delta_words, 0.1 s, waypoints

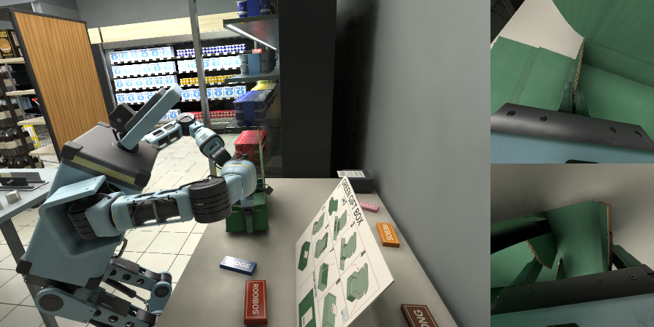R -27 572 898, 0 100 4, 2 4 -100, 110. L -23 568 1172, 55 83 7, 11 1 -99, 2. Base. Camera 604, -3 35 94, 100 7 0

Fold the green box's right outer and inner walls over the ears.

R left 1 up 36 away 22 tipaway 9 close 1 L left 1 down 9 near 2 cw 1 tipleft 1 close 2 B500500500
